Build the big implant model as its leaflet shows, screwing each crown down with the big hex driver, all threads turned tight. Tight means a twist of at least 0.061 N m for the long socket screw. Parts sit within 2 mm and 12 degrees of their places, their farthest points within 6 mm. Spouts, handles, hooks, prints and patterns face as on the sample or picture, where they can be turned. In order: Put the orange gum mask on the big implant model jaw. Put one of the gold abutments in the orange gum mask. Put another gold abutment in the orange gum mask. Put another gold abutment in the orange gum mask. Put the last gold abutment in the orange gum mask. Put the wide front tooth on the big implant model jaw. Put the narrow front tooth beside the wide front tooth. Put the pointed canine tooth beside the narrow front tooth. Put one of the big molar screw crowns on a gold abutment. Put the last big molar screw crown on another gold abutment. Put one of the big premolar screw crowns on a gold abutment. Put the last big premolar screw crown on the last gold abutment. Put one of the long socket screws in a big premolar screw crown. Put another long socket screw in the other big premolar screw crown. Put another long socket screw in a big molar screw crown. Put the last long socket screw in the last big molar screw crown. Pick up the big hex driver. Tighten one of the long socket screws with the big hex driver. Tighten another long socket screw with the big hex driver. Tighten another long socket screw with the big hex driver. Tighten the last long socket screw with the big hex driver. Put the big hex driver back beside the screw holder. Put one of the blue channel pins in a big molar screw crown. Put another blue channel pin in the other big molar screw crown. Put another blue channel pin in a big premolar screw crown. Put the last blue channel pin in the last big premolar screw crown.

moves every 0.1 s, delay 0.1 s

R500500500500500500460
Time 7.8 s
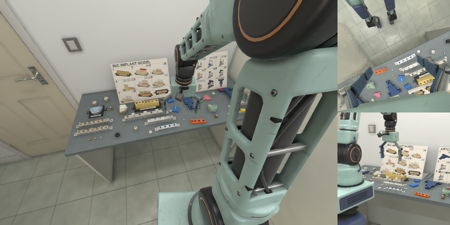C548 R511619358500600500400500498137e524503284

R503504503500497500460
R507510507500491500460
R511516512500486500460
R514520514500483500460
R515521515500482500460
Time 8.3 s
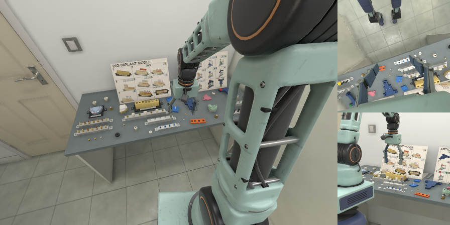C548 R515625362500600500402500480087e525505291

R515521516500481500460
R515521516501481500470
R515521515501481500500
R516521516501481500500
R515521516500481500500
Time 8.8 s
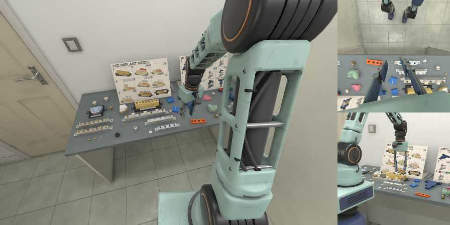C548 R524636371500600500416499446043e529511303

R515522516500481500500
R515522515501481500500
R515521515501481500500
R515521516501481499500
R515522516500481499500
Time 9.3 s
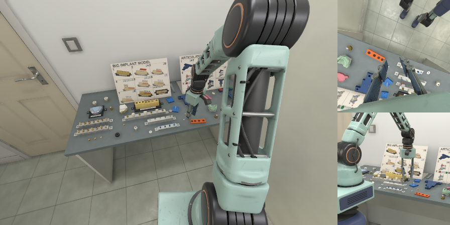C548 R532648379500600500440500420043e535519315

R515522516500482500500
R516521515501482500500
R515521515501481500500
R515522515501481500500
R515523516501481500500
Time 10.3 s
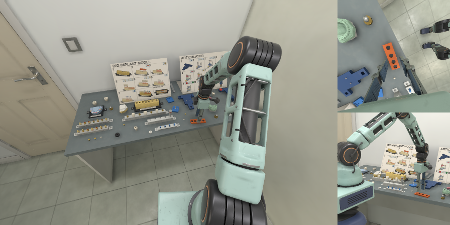C548 R548672395500600499505499400043e550542332

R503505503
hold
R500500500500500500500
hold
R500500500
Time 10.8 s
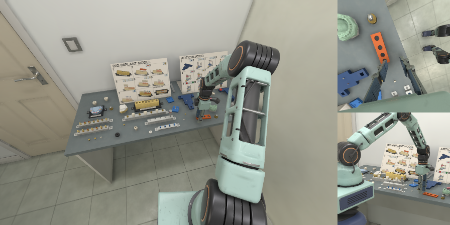C548 R549674396500600500507500400043e551543333

hold
hold
R501493501
R504487503
R513487511
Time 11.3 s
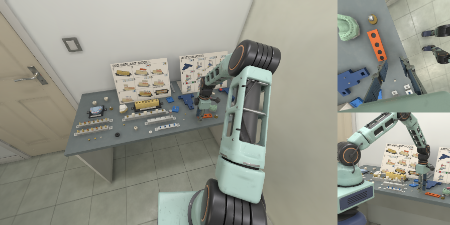C548 R549671397500600500507500400043e551542332

R522492519500499500500
R526502522
R525510520500499500500
R518512515
R511510509
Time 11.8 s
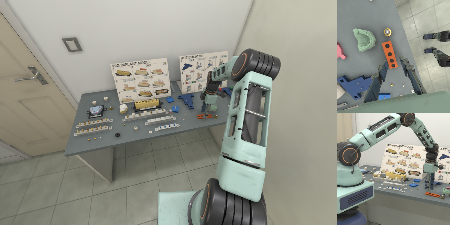C548 R561672406499600499509499400043e557551336

R505506504
hold
hold
hold
R500501500
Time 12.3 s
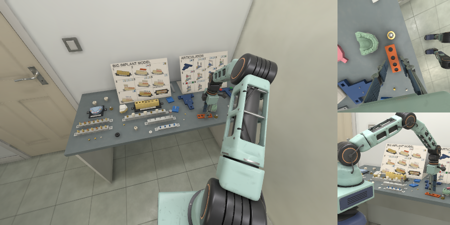C548 R563673407500600500509500400043e558553336

R500503500
R500505500
R500507500
R500510500
R500511500
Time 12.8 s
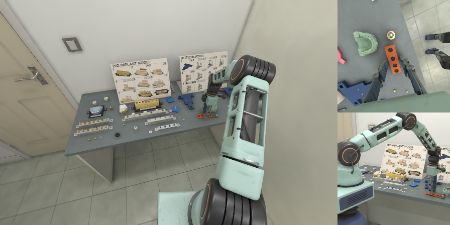C548 R563677408500600500509500400043e558555337

R500508500
hold
hold
R500499500500500500485
hold
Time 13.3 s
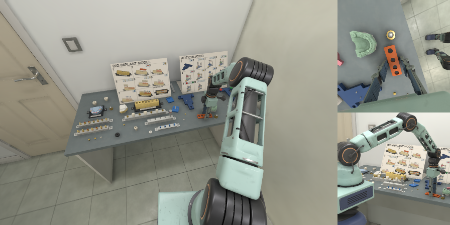C548 R563679407500600500509500400041e558556338

hold
hold
hold
R500500500500500500493
R500500500500500500504
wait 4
R500493500
R499485499500499500500
R496478495500497500500
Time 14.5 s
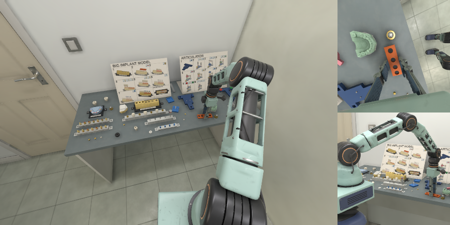C548 R563677407500600500509500400033e558554337

R493476490500495500500
R491475486499493500500
R490477484499492500500
R491483487499494500500
R493490491499496500500
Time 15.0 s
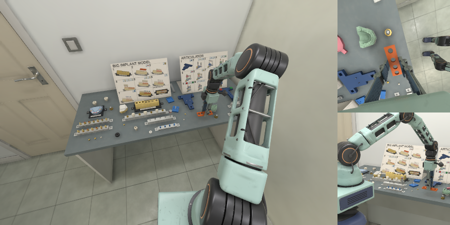C548 R558664401500600500520500402033e556542330

R497496496
hold
hold
hold
hold
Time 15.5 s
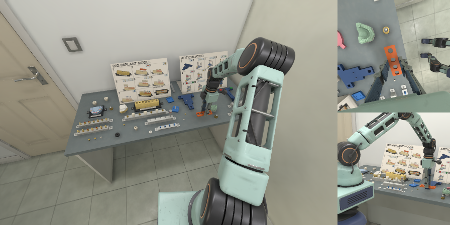C548 R557662400500600499522499402033e556541330

B502503500
R500500500500499500500 B504508500
B506512500
B508515500
B510518500
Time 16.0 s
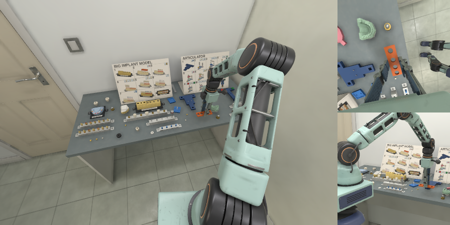C548 R557662400500600499523499403033e556541330

B512521500
B514524500
B515527500
B516530500
B517533500
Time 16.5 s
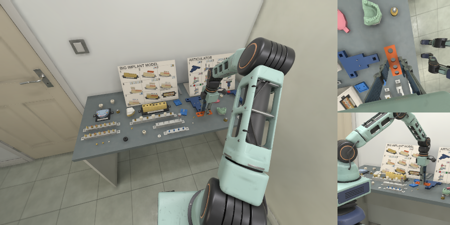C548 R557662400500600499523499403033e556541330

B519534500
B520536501
B520537501
B520538500
B521538500
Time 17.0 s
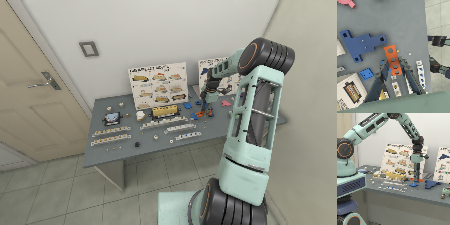C548 R557662400500600499523499403033e556541330

B521538500
B521538500
B520538500
B520537500
B520535500
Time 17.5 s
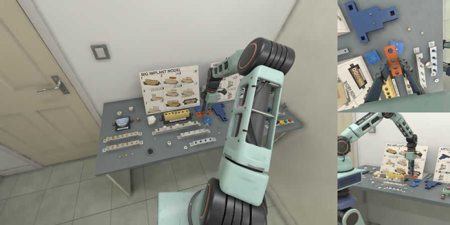C548 R557662400500600499523499403033e556541330

B519533500
B517532500
B516530500
B514526501
B513523501
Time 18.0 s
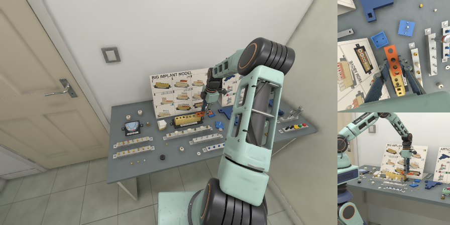C548 R557662400500600499523499403033e556541330

B511521500
B510518500
B508514500
B506510500
B503506500
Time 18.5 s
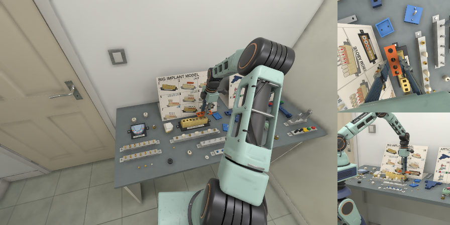C548 R557663400500600499523499403033e556541330

hold
hold
hold
hold
hold
R497499496
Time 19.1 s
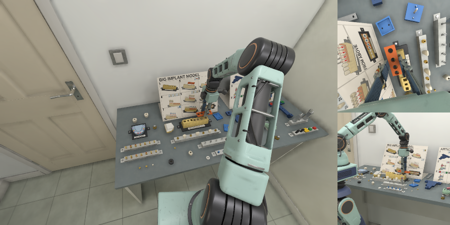C548 R557662400500600499523499403033e556541330

R493499491
R488499487
R486499485
R488500487
R492501491
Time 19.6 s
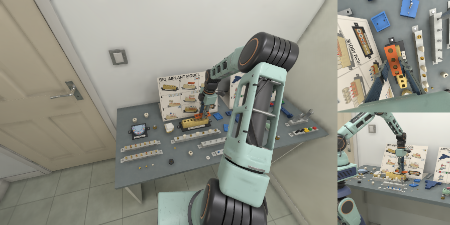C548 R552662394500600500523499403033e554536327

R496502495
hold
hold
R500500500500501500500
hold
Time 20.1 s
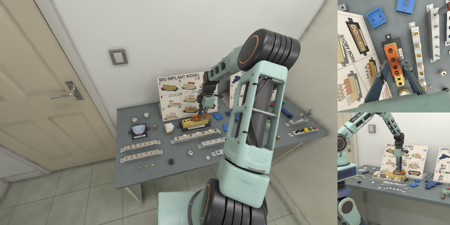C548 R550663392500600499523499403033e553535327

hold
R501502500
R501504501
R501506501
R500508500
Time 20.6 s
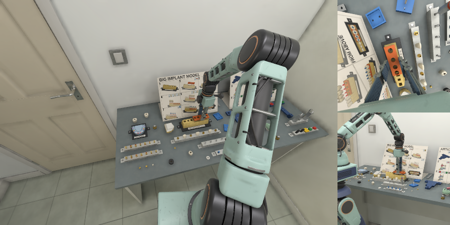C548 R551664392500600499522499402033e553536327

R500508500
R500508500
R500508500
R499509500
hold
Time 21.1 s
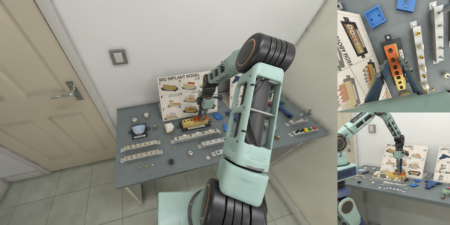C548 R551667393501600499522499402033e553538329

hold
R499505499
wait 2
R499502499
R499500499499500501510
R499500499499500501509
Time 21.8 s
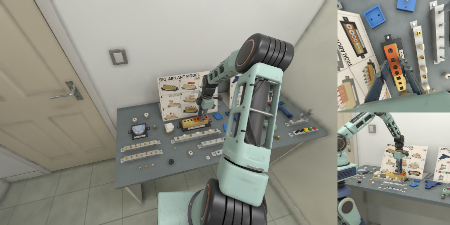C548 R551668392500600499522499402034e554538329

hold
R500499501
hold
hold
hold
R500497500
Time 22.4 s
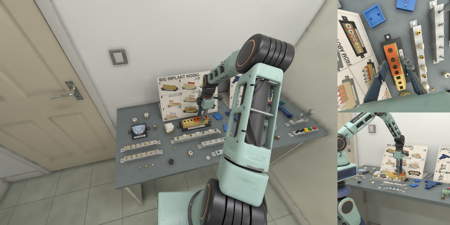C548 R551667392500600499522499402042e554538329

R501494499500500500475
R506489494
R514487487
R526491476501499500500
R534498468
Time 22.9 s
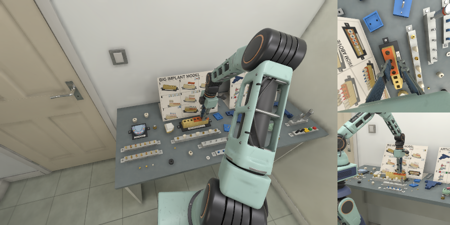C548 R557663386500600499522499403017e557533323

R537506465
R534511468
R525514476500500500500
R515512486
R506508494
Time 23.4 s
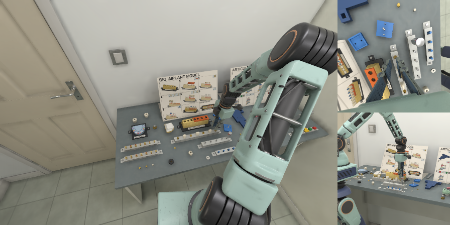C548 R572668372499600500523500403017e565530317

hold
R500500500
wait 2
R500501500
R501503500
R501506500
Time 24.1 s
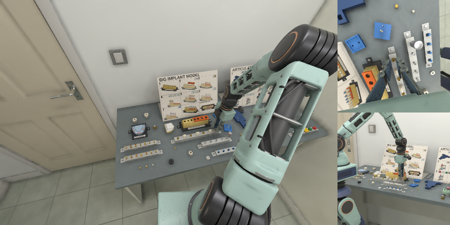C548 R572669371500600500523500403017e566531317

R500508501
R499506501
hold
hold
R500500499500500500482
hold
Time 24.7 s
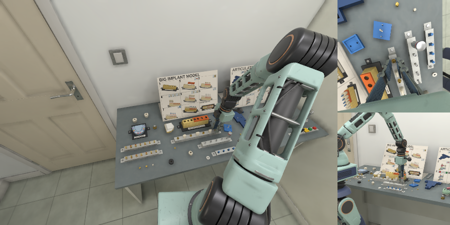C548 R572671372500600500523500403017e566532318

hold
hold
hold
hold
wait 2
R500495500
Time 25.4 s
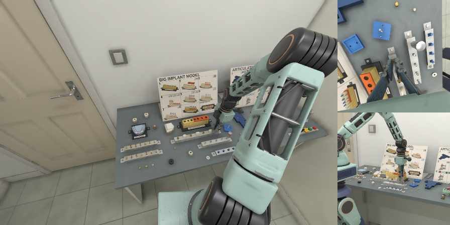C548 R572671371500600500523500403008e566532318

R500490502
R496485508
R491483516
R485484526
R482486535
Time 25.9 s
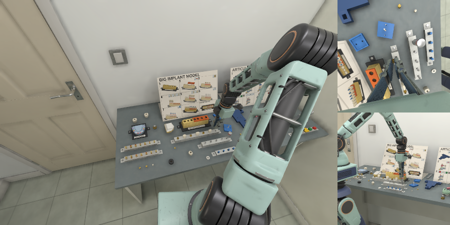C548 R570665376500600500523500403008e563531318

R480490537
R481494534
R485499526
R491502517
R496502508
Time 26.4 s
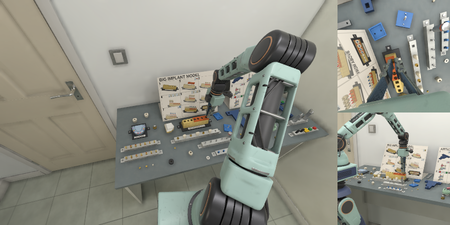C548 R561661393500600499523499403008e559537326

hold
hold
hold
R500502499
R500504499
